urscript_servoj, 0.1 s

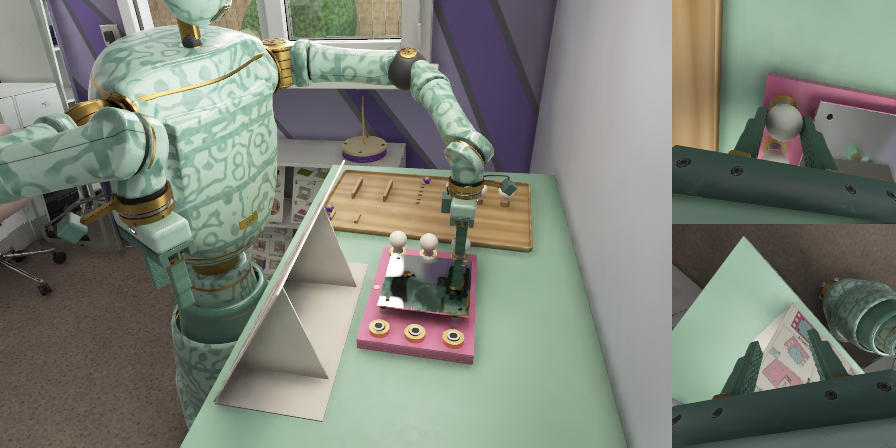R joints 141 77 -116 120 -117 120 100, 395 -373 281, 0 0 -100, -99 17 0, 53. L joints 99 28 -110 72 -108 82 37, 591 192 75, 1 -2 -100, 30 -95 2, 38. Torso joints 275. Base. Camera 891 -659 700, -50 68 -54, 83 56 -7
servoj([2.4583, 1.3490, -2.0325, 2.0922, -2.0424, 2.1008, 1.7506]) # right
rq_move(132) # right
servoj([1.7255, 0.4822, -1.9147, 1.2553, -1.8810, 1.4381, 0.6476]) # left
rq_move(167) # left
set_torso([0.275])
set_base([0.000, 0.000, 0.0000])

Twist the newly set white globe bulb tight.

servoj([1.7417, 0.4818, -1.9419, 1.2626, -1.8503, 1.4118, 0.1776]) # left
rq_move(177) # left
set_base([0.000, 0.000, -0.0002])
